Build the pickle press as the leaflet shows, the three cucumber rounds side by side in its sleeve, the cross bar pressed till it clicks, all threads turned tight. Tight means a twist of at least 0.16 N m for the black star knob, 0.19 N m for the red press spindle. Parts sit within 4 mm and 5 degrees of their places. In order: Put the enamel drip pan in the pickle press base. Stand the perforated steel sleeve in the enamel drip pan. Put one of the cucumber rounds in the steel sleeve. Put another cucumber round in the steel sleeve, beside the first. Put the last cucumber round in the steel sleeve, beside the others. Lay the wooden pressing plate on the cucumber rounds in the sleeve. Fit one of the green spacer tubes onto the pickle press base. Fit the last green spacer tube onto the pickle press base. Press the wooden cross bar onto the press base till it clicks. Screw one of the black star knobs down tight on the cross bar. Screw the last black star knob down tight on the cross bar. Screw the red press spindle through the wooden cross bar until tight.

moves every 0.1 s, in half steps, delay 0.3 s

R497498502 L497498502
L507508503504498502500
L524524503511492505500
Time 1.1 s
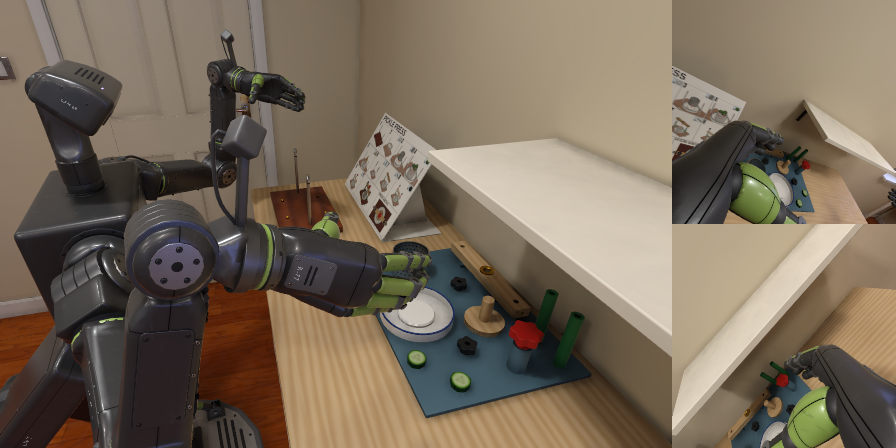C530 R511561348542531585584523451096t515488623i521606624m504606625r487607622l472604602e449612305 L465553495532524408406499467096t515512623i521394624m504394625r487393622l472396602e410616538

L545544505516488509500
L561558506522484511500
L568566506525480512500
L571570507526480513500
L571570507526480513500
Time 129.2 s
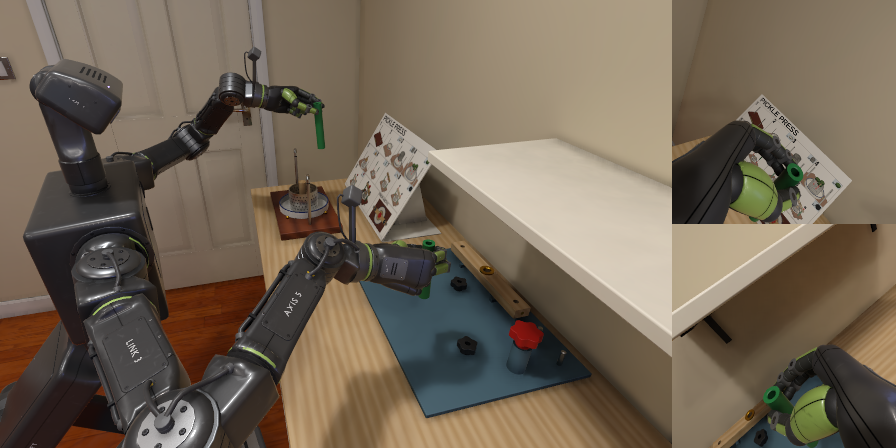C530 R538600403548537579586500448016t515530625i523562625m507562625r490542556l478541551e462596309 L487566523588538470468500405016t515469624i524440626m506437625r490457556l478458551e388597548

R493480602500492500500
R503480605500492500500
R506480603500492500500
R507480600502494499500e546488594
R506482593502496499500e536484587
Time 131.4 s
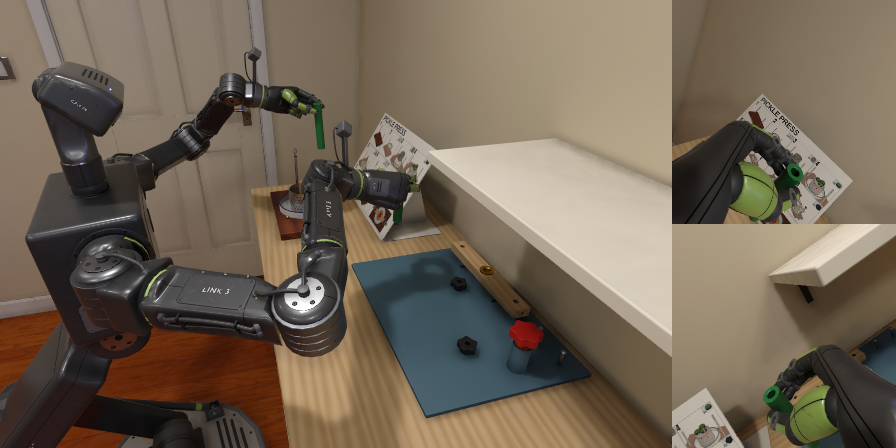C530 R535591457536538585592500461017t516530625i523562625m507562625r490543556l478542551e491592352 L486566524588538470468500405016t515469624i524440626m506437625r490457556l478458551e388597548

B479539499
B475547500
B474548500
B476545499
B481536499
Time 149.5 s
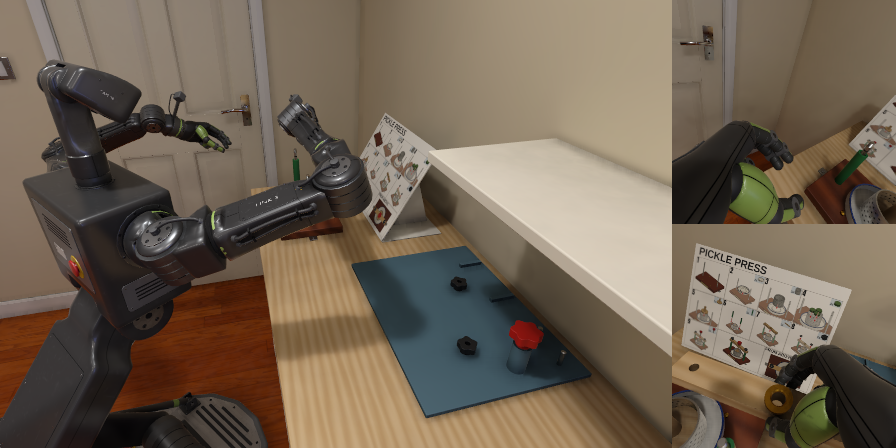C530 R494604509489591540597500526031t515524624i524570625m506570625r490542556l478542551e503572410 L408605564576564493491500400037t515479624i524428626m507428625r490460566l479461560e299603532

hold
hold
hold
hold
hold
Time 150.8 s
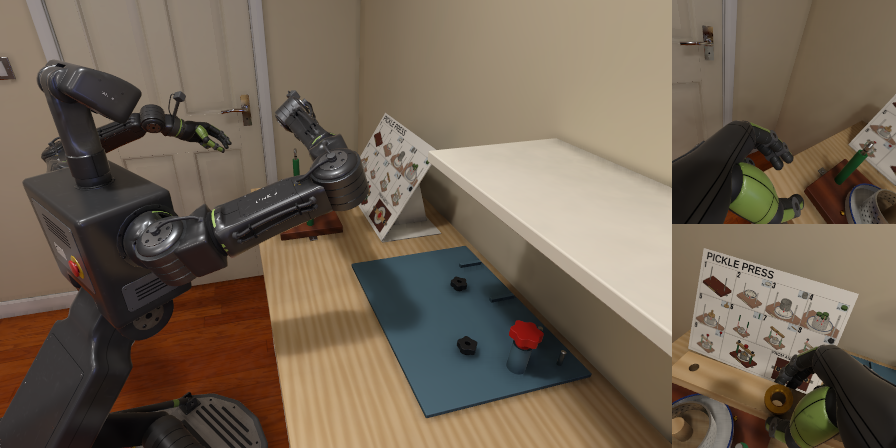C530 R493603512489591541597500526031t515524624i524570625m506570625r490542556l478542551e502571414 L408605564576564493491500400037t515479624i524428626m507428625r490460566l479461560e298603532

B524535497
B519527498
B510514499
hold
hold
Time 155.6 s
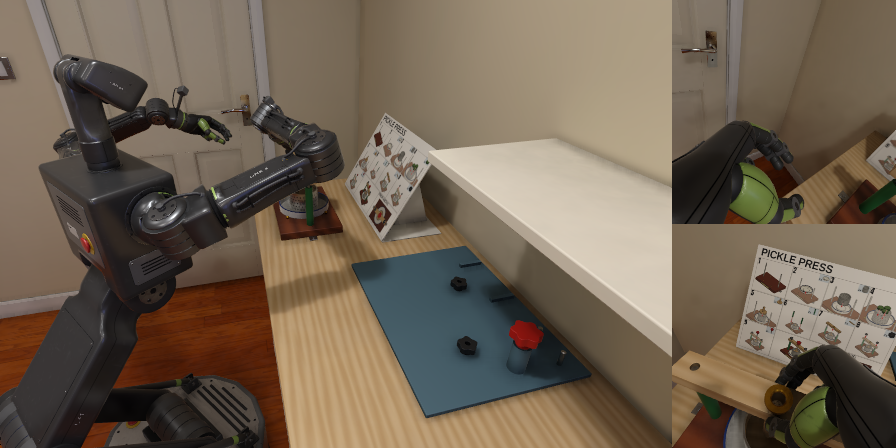C530 R473613543489590543597499526031t515523624i523570625m506570625r490543556l478542551e492573449 L404605584576564492490500400037t515479624i524428626m507428625r490460566l479461560e294603553

R500534497
Rt504540483i498481494
R502532499
hold
hold
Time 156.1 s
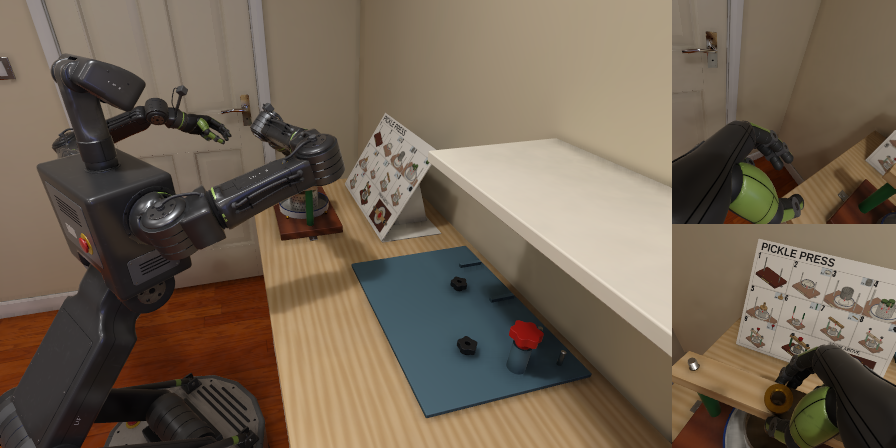C530 R472617543490589544597498526031t516523624i524570625m507570625r490543556l478542551e492575449 L404605584576564492490500400037t515479624i524428626m507428625r490460566l479461560e294603553

R502518499
R502508499
R502498499
R500490497
R500490497
R500490497
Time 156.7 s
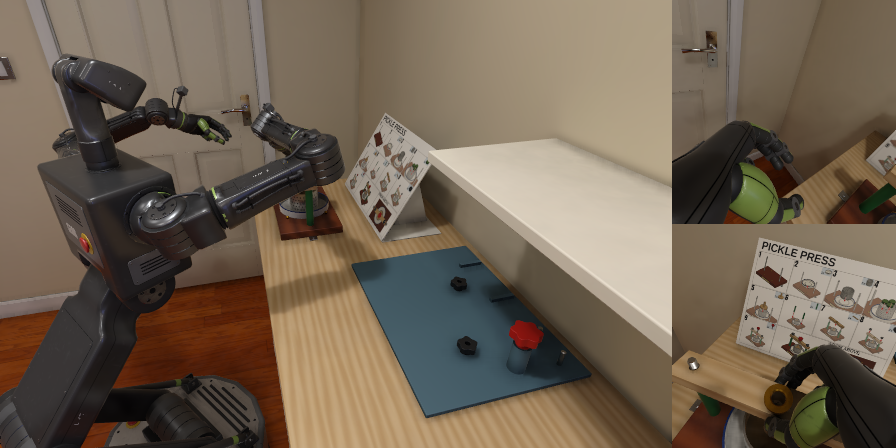C530 R472617543489590543597499526031t516523624i524570625m507569625r490543556l478542551e492575449 L404605584576564492490500400037t515479624i524428626m507428625r490460566l479461560e294603553

hold
hold
R500494497t504532489i498486496m499484494 L505490504500494500500
R500496497t501511498i499495499m500494499 L512482514500486500500
Rt500499500i500501500m500501500 L519476523500478500500
R500492497t500497500i501503500m500503500 L523476530501472502500
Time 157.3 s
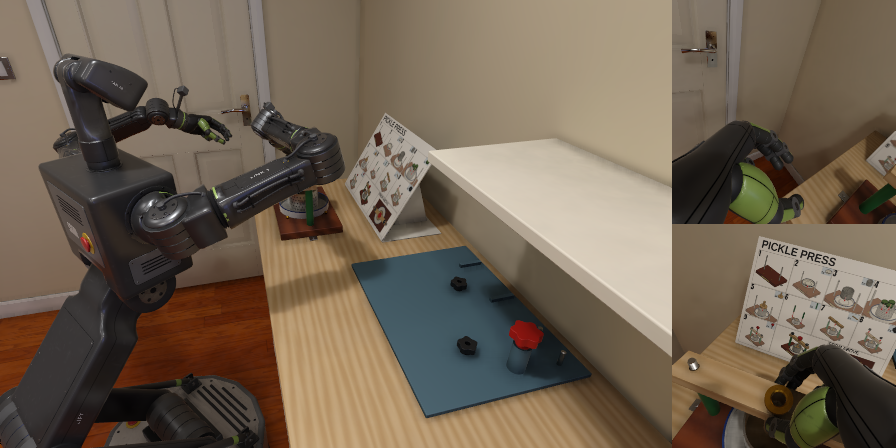C530 R472617543489590542597499526032t515523624i524570625m506570625r490543556l478542551e492574449 L404605584576564492490500400037t515479624i524428626m507428625r490460566l479461560e294603553

R499478496t500496499i501505500m500505499 L526480531501470502500
R503462491501500502500t501489499i500513500m500512500r500498504l501498502 L525486529500470500500
R514454471507500503500t501491499i500509500m500508500r500499503l501497503e510482462 L519492523500476500500
R529454448515500504500t500495500i500504500r500498507l500498506 L514496517503482500500
R540466428521500505500t500501500i500499500r500500504l500499504 L508496504503490500500
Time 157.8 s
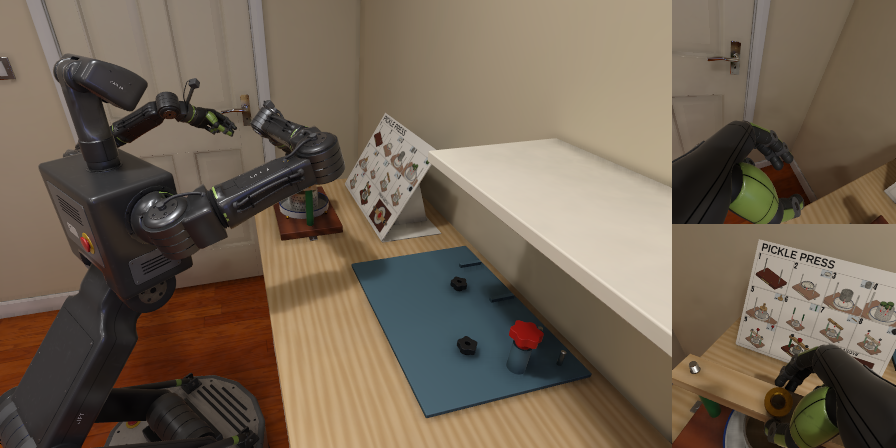C530 R472614543489590543597499526038t514519624i524573625m506573625r490543556l478542551e492573449 L409600592576564508511500401037t515479624i524428626m507428625r490460566l479461560e308606560

R548476418525500507500t500502501r500500503
R550486414526500506500r500500502l501500502
R548492415526500506500r500500502e515540375
R546500419525502507500r500500502l501500502e503540376
R542504424522502507500r500500502
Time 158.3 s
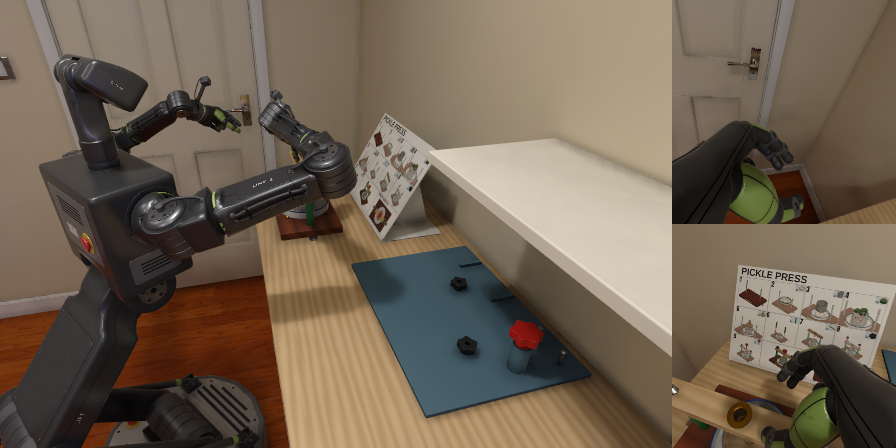C530 R482604527485580558597500525053t515513624i524580625m506581625r490541563l478539557e500577421 L412600597574564519525500403037t515479624i524428626m507428625r490460566l479461560e317607563

R535504439518500505500
R526502457514500502500r500499501
R511502478
R503500493
hold
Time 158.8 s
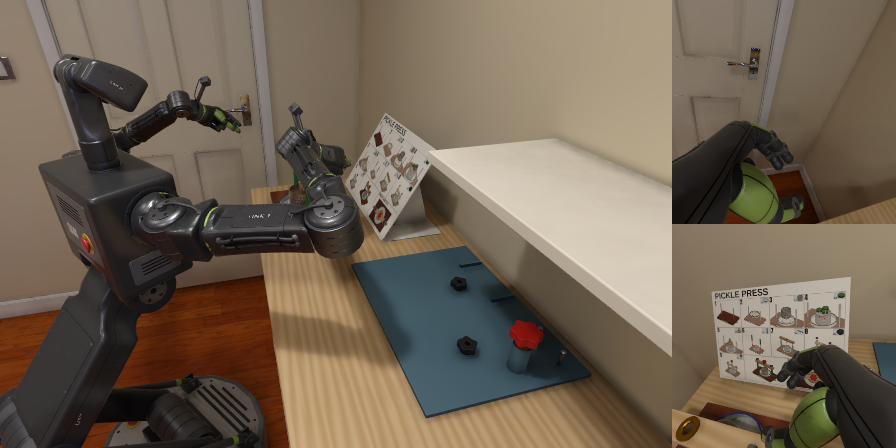C530 R493604510482567572597500525052t515513624i524580625m506581625r490541565l479539559e499586396 L412600597574564519525500403037t515479624i524428626m507428625r490460566l479461560e317607563

hold
hold
hold
R496496498
L499496498
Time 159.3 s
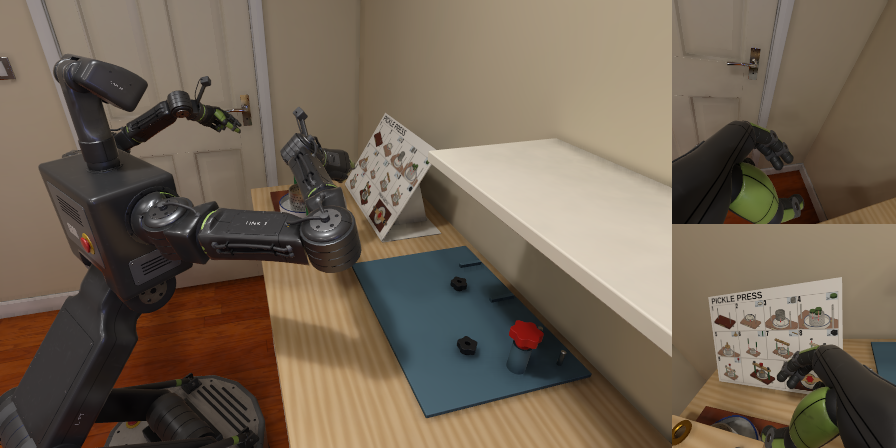C530 R494604507481565574597500525052t515513624i524580625m506581625r490540566l479539559e498588392 L412600597574564519525500403037t515479624i524428626m507428625r490460566l479461560e317607563

hold
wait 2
B500500497
B500499489
B500497478
B500495466
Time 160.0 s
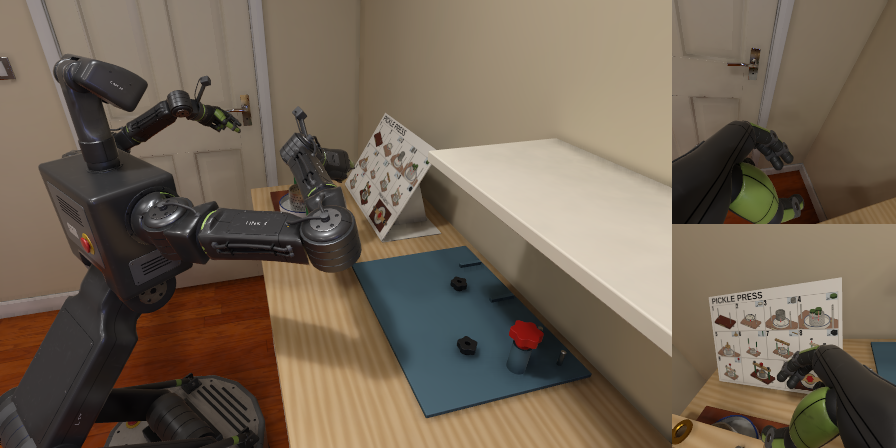C530 R494604507481565574597500525052t515513624i524580625m506581625r490540566l479539559e498588392 L412599597574564519525500403037t515479624i524428626m507428625r490460566l479461560e317607564

B500494455
B499494446
B499493437
B499491432
B499491428
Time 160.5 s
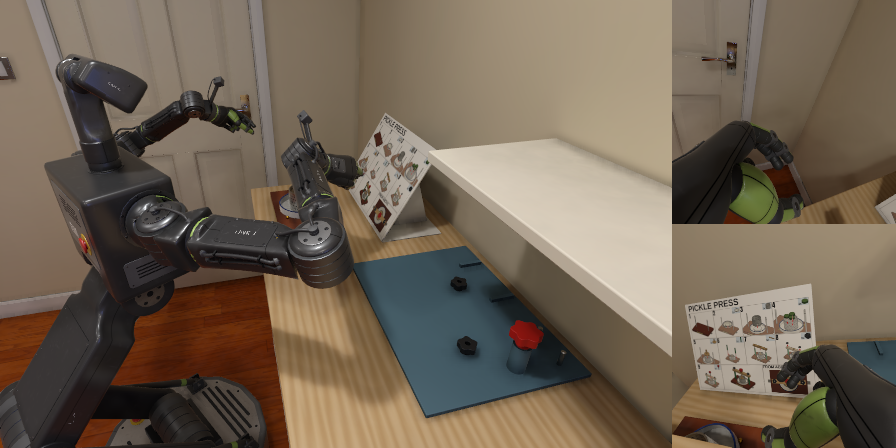C530 R501604494489565575599500515052t515513624i524580625m506581625r490540566l479539559e493588379 L429600591576564512515500401037t515479624i524428626m507428625r490460566l479461560e330607567

B499491424
B499491424
B499490426
B499491429
B500492434
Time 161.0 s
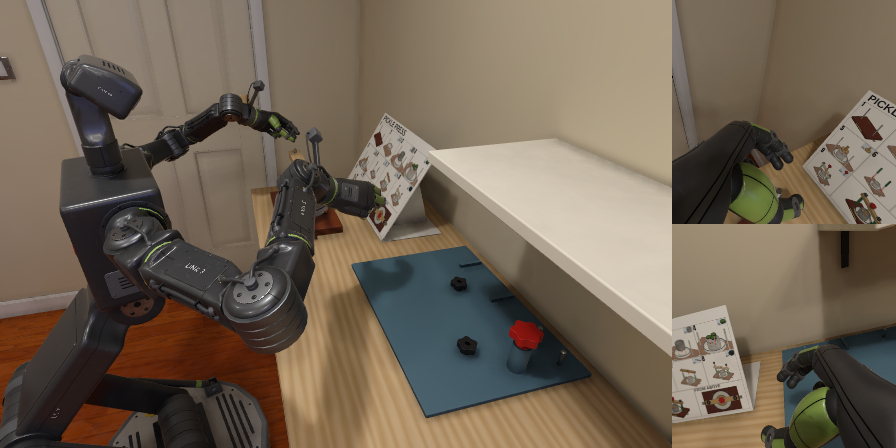C530 R512604455509565576599500488052t515513624i524580625m506581625r490540566l479539559e474588346 L468599568576564491489500401037t515479624i524428626m507428625r490460566l479461560e367607571

B500493440
B499493449
B499495459
B500496470
B500498481
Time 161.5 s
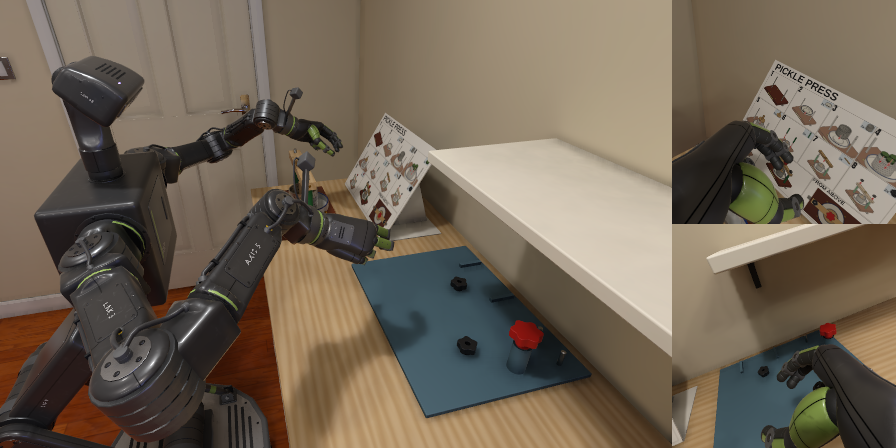C530 R513604415529565571593500463052t515513624i524580625m506581625r490540566l479539559e448588320 L501599535571564472463500407037t515479624i524428626m507428625r490460566l479461560e404607565

B500499492
hold
B500500499
B500500496
B500499494
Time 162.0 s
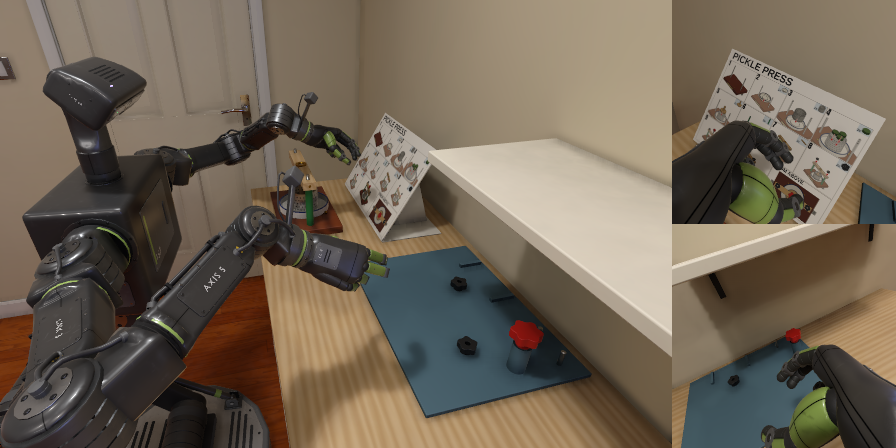C530 R511604399536565567588500453052t515513624i524580625m506581625r490540566l479539559e436588312 L510599521568564465454500411037t515479624i524428626m507428625r490460566l479461560e417607560

B500499492
B500499491
L497498500 B500499490
B500498489
B500498487
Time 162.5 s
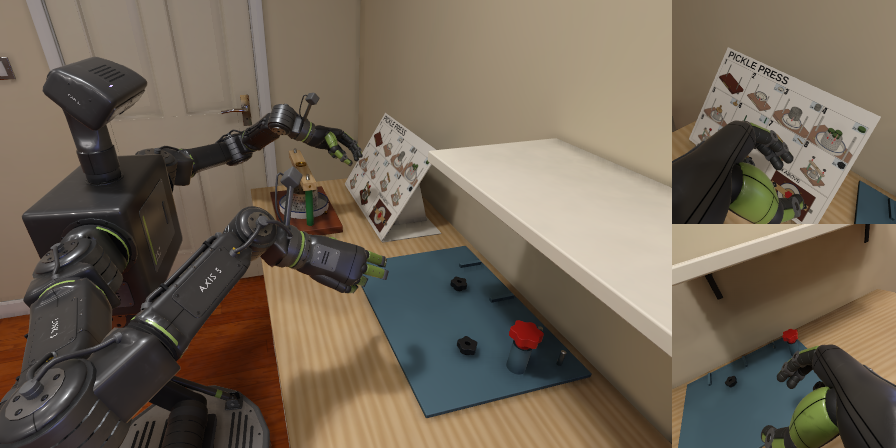C530 R510604397537565567588500452052t515513624i524580625m506581625r490540566l479539559e434588311 L512599519567564464452500412037t515479624i524428626m507428625r490460566l479461560e419607559

B500498486
B500498485
B500498484
B500498483
B500498483
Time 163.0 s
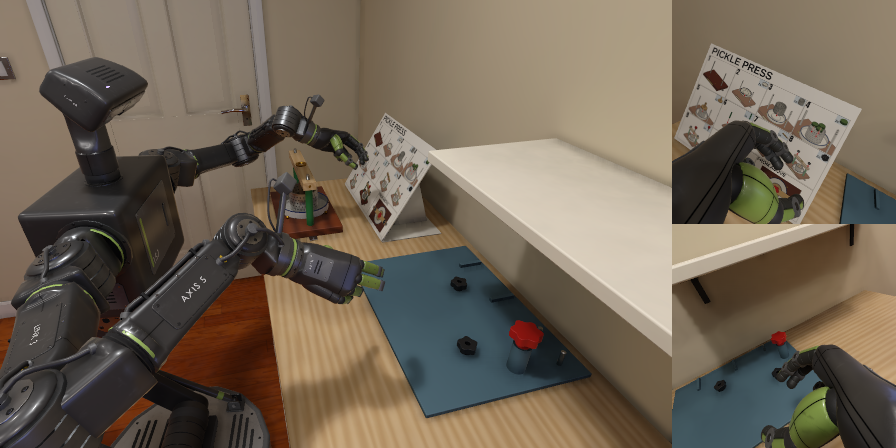C530 R509604390540565565585500448052t515513624i524580625m506581625r490540566l479539559e429588307 L515599512566564461448500414037t515479624i524428626m507428625r490460566l479461560e425607557

B500498483
B500498483
B500498483
B500498483
B500498483
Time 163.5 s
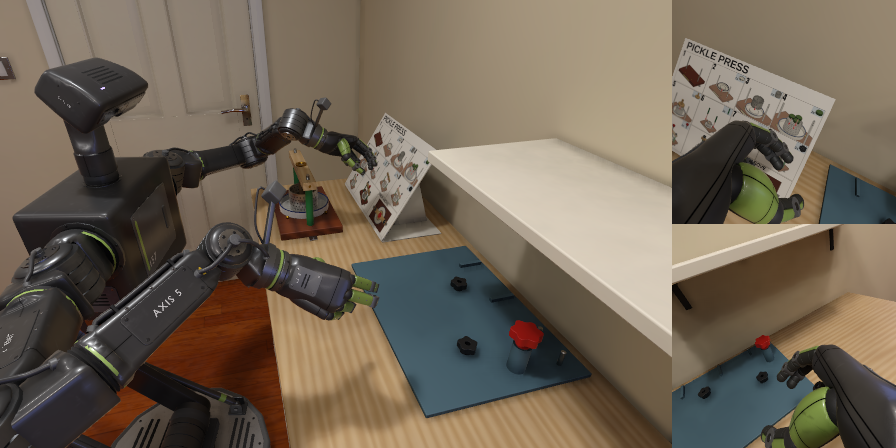C530 R506604381544565562582500443052t515513624i524580625m506581625r490540566l479539559e421588303 L520600502563564456443500418037t515479624i524428626m507428625r490460566l479461560e433607552

B499498484
B499498485
B500498485
B500498486
B500498487
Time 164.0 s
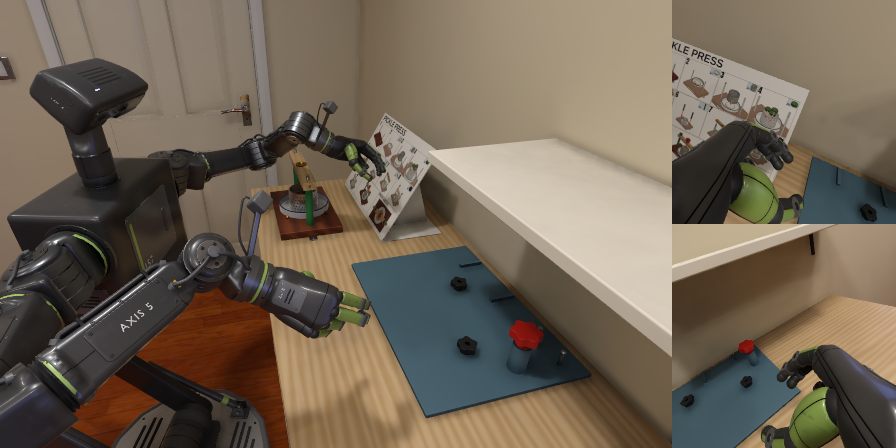C530 R502604372548565559578500437052t515513624i524580625m506581625r490540566l479539559e412588300 L525600491560564452438500422037t515479624i524428626m507428625r490460566l479461560e440607548

B500499489
B500499490
B500499491
B500499493
B500499494
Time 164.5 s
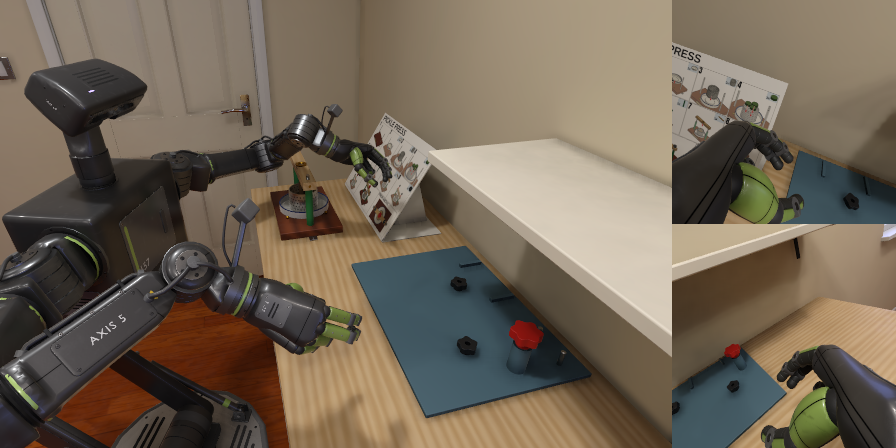C530 R499604365551565557575500434052t515513624i524580625m506581625r490540566l479539559e405588298 L527599483557564449434500425037t515479624i524428626m507428625r490460566l479461560e446607543

B500499496
hold
R498498501 B500500499
hold
hold
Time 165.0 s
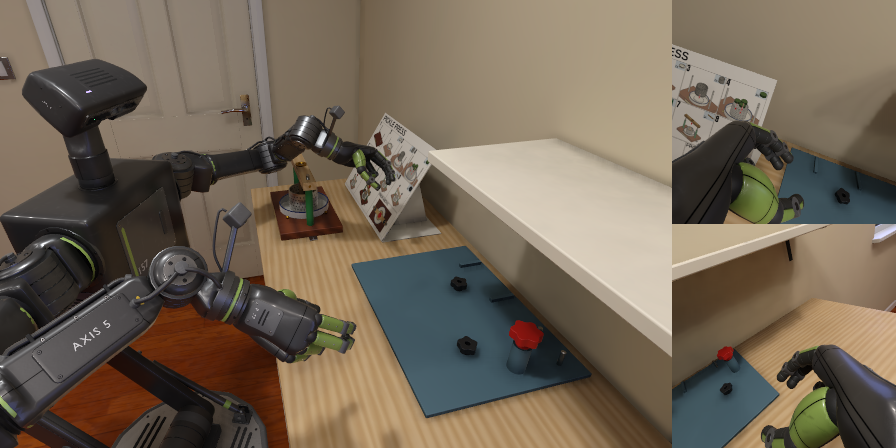C530 R497604361552565556573500432052t515513624i524580625m506581625r490540566l479539559e402588296 L529599478556564448432500427037t515479624i524428626m507428625r490460566l479461560e449607541

B500500499
B500500498
B500500497
B500500496
B500499496
B500499496
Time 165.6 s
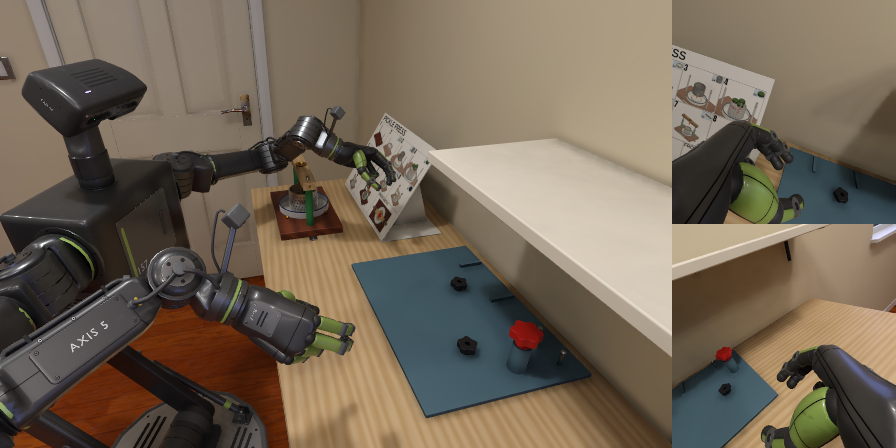C530 R497604361553565555573500431052t515513624i524580625m506581625r490540566l479539559e401588296 L529599478556564448431500427037t515479624i524428626m507428625r490460566l479461560e450607541

B500499495
B500500494
B500499494
B500499494
B500499494
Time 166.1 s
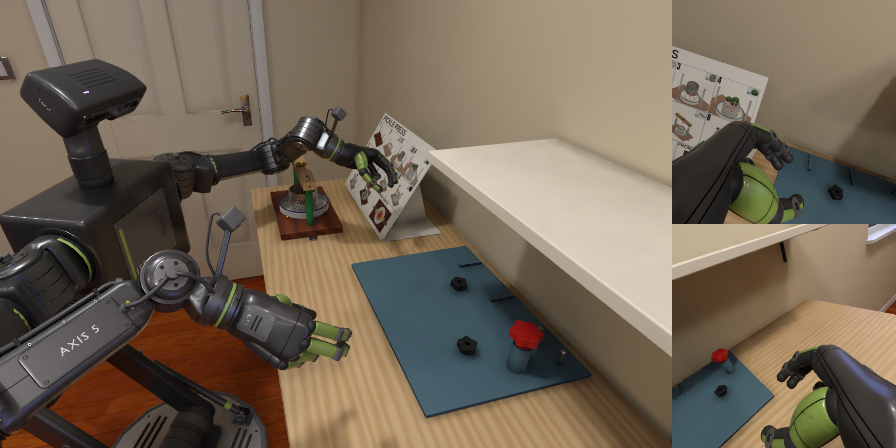C530 R495604358554565554571500430052t515513624i524580625m506581625r490540566l479539559e399588296 L530599474555564447430500428037t515479624i524428626m507428625r490460566l479461560e451607539

B500499493
B500499492
B500499492
B500499492
B500499492
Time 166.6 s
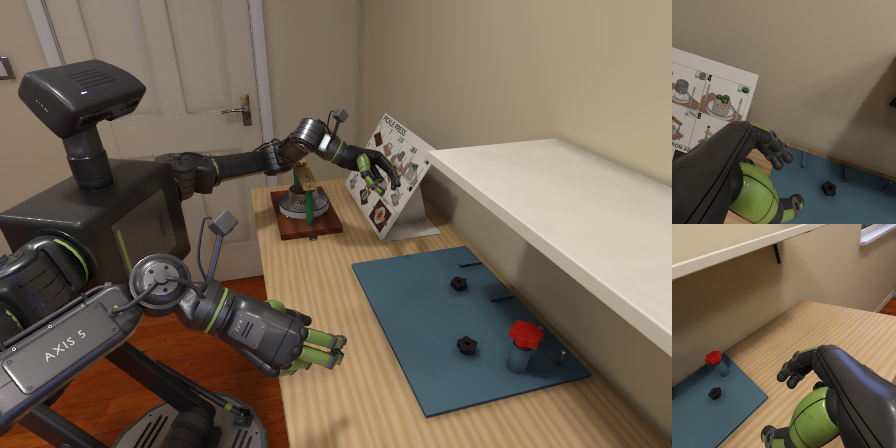C530 R493604355555565553570500428052t515513624i524580625m506581625r490540566l479539559e396588295 L531599470554564445428500430037t515479624i524428626m507428625r490460566l479461560e454607537

B500499491
B500501511
B499503525
L505502504 B499502519
hold
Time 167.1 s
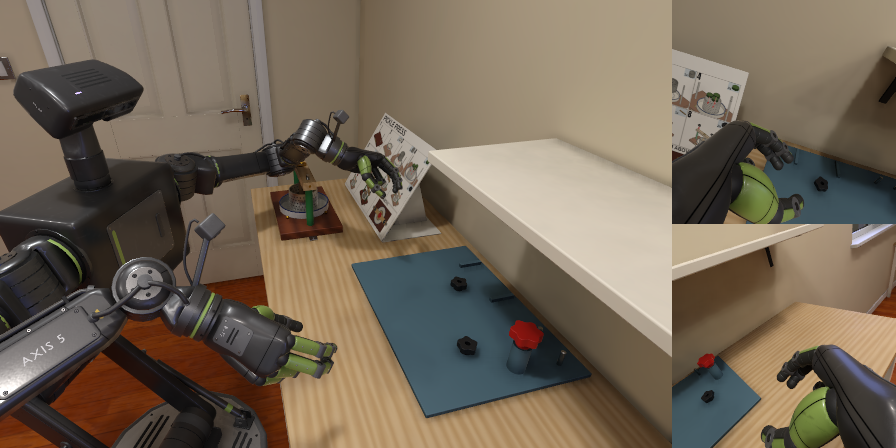C530 R490603352557565551568500426052t515513624i524580625m506581625r490540566l479539559e392588294 L531599466552564444427500432037t515479624i524428626m507428625r490460566l479461560e457607534

hold
hold
hold
hold
hold
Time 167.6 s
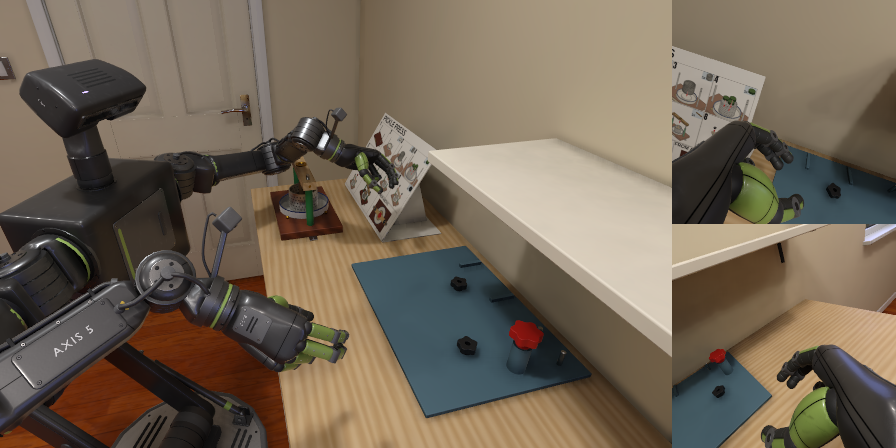C530 R494604357554565554571500429052t515513624i524580625m506581625r490540566l479539559e397588295 L530600474554564446430500429037t515479624i524428626m507428625r490460566l479461560e452607539

hold
hold
hold
hold
hold
hold
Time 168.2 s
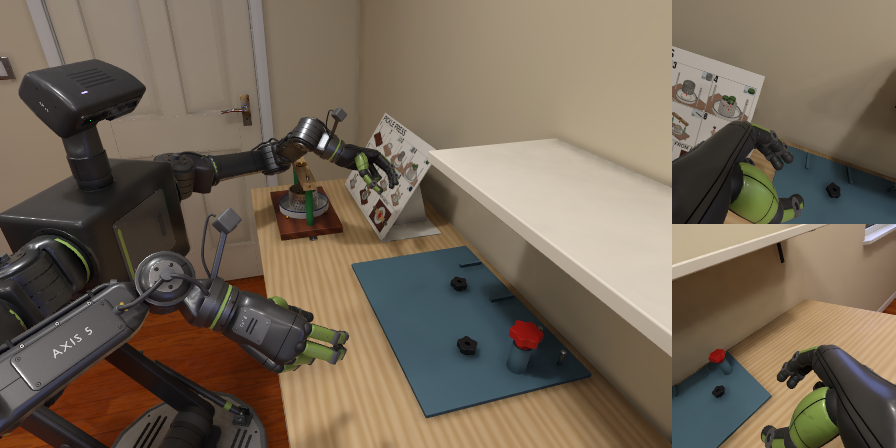C530 R494604357554565554571500429052t515513624i524580625m506581625r490540566l479539559e397588295 L530600473554564446430500429037t515479624i524428626m507428625r490460566l479461560e452607538

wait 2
Le498492504
Le492472510
Le487460516
Le489462512
Le489464512
Re500500500 Le490462510
Le489464508
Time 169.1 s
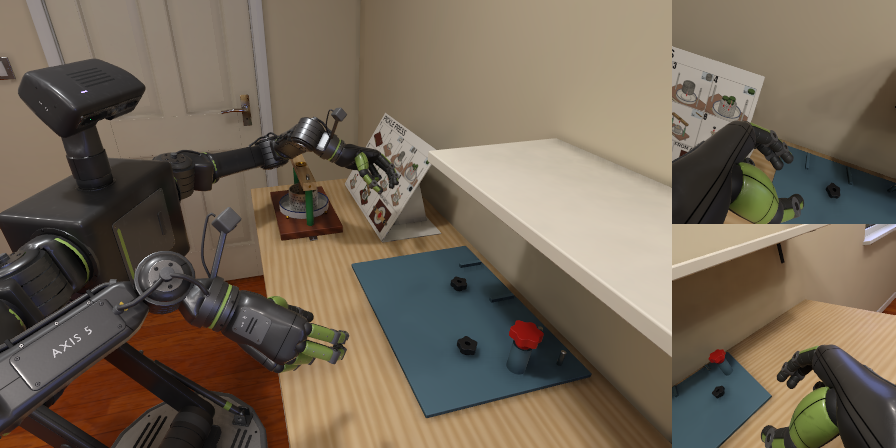C530 R494604357554565554571500429052t515513624i524580625m506581625r490540566l479539559e397587295 L530599473555564446430500429037t515479624i524428626m507428625r490460566l479461560e450602540

Le491464504
Le489462505
Le489466505
Le491466501
Le491468501
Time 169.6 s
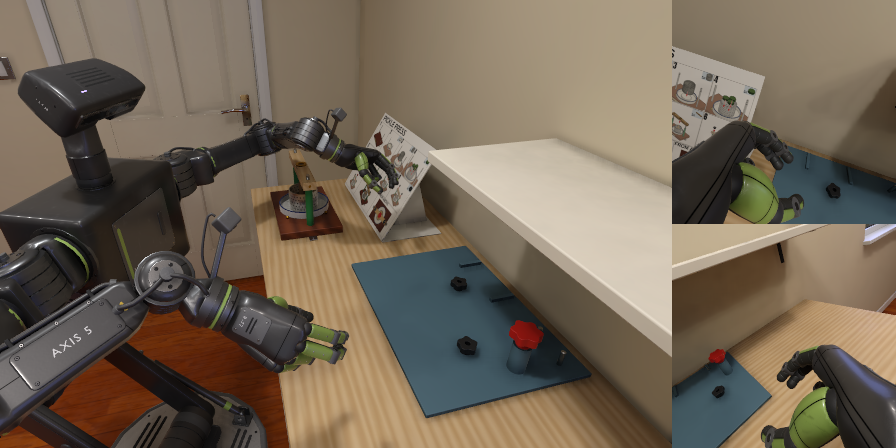C530 R494604357554565554571500429052t515513624i524580625m506581625r490540566l479539559e397587295 L530600473555564446430500429037t515479624i524428626m507428625r490460566l479461560e447592543

Le490470502
L498496501e492470499
Le496482498
hold
hold
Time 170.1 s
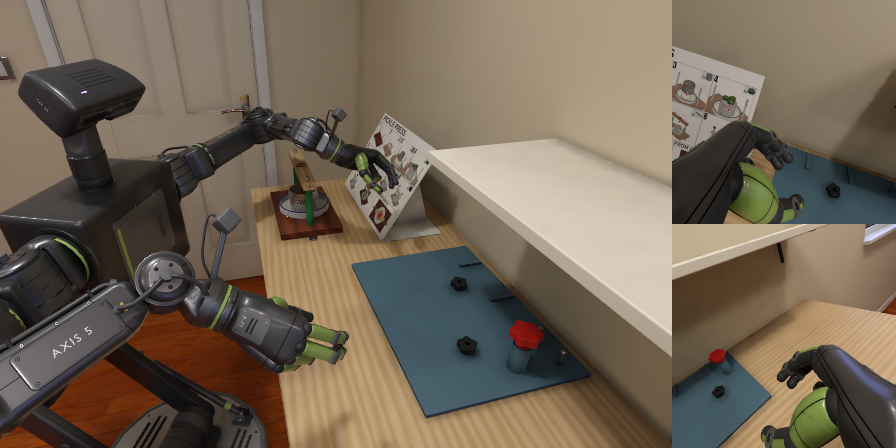C530 R494604357554565554571500429052t515513624i524580625m506581625r490540566l479539559e397588295 L530600473554564446430500429037t515479624i524428626m507428625r490460566l479461560e445583544

hold
hold
B500500497
B500498485
B500496466
B500495451
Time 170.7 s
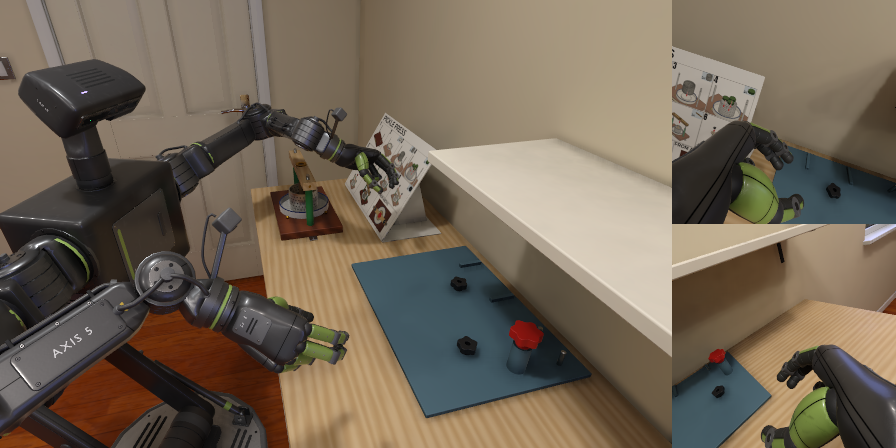C530 R494604357554565554571500429052t515513624i524580625m506581625r490540566l479539559e397588295 L530600473554564446429500429037t515479624i524428626m507428625r490460566l479461560e444581544

B500495445
B501494447
B501495457
B500497474
hold
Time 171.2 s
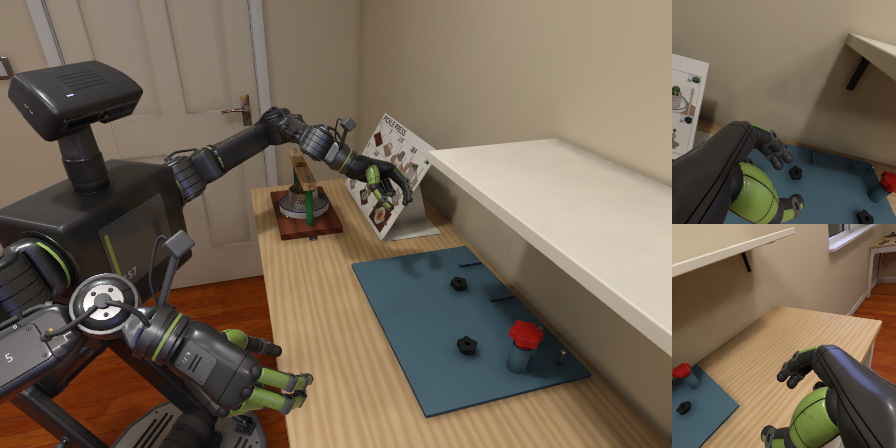C530 R482604338562565545559500419052t515513624i524580625m506581625r490540566l479539559e379588292 L535600447545564438419500441037t515479624i524428626m507428625r490460566l479461560e459581532

hold
hold
hold
hold
hold
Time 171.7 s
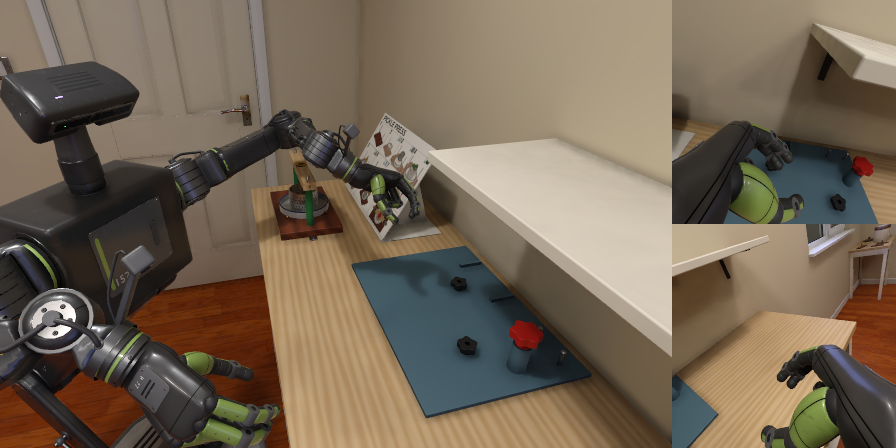C530 R475604331564565541554500416052t515513624i524580625m506581625r490540566l479539559e367588291 L535600436541564435416500446037t515479624i524428626m507428625r490460566l479461560e467581524

hold
hold
hold
L502506506507500503500t500504500i500495500m500495501
L506516513515502507500t500512500i500488500m500488501
L510526518522502514500t500511500
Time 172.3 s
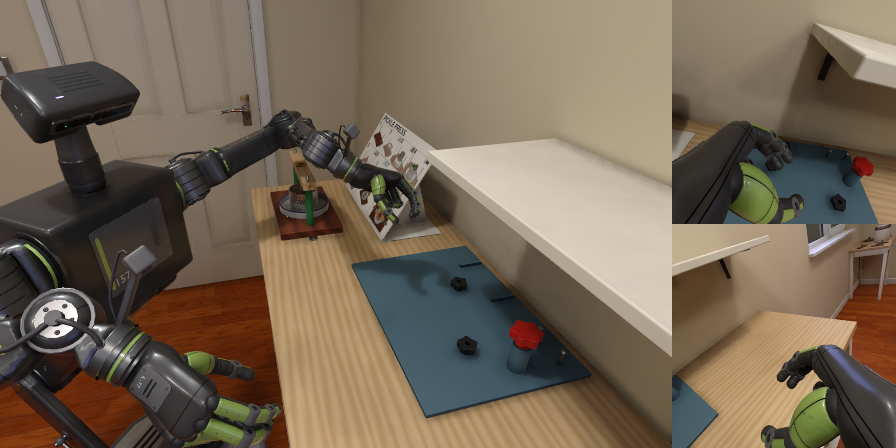C530 R475604330564565541554500416052t515513624i524580625m506581625r490540566l479539559e367588291 L535600436541564435416500446037t515479624i524428626m507428625r490460566l479461560e467581524

L513532522526502516500
L518536522529502517500
L522542521531502517500
L533548519533502519500
L544554514530502518500
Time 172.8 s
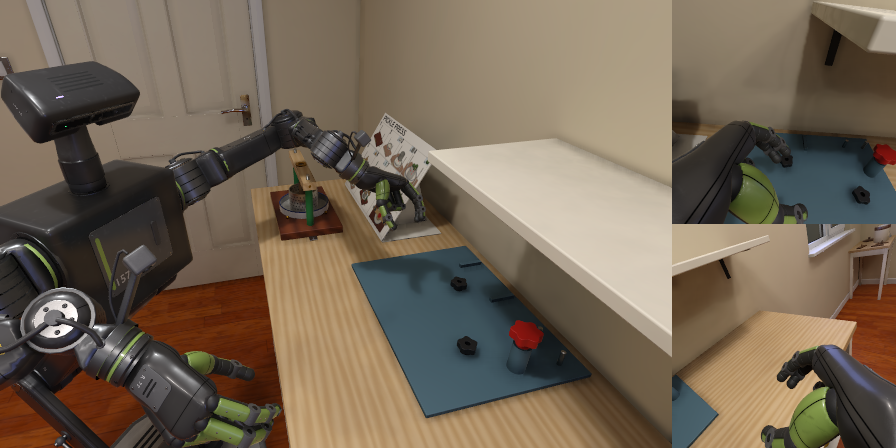C530 R475604330564565541554500416052t515513624i524580625m506581625r490540566l479539559e367588291 L538606440534577446415500447058t515490624i524417626m507417626r490460566l479461560e468580522

L557560504529504517500e536492440
L568564499530504515500
L574566497527502515500
L574566495525500514500
L574564495525502512500
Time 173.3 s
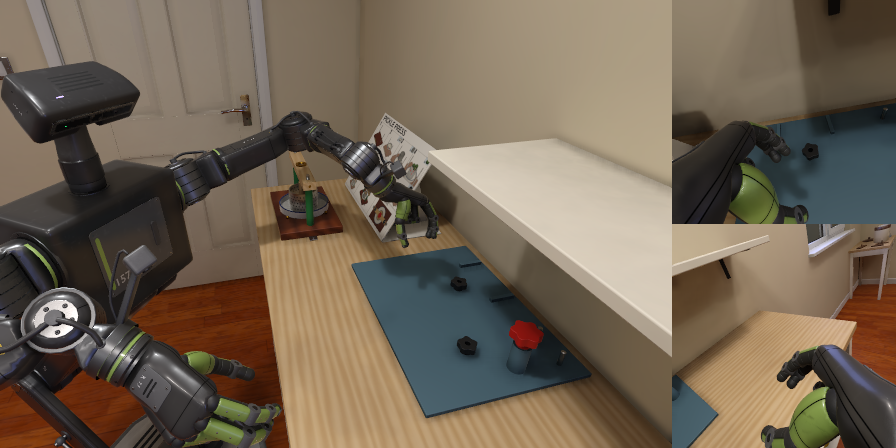C530 R475604331564565541554500416052t515513624i524580625m506581625r490540566l479539559e367588291 L548621445518594470413500450060t515491624i524416626m507416626r490460566l479461560e476579511

L570560492524502510500
L557548494518502509500
L538534495512500506500
L519516499507500503500
hold
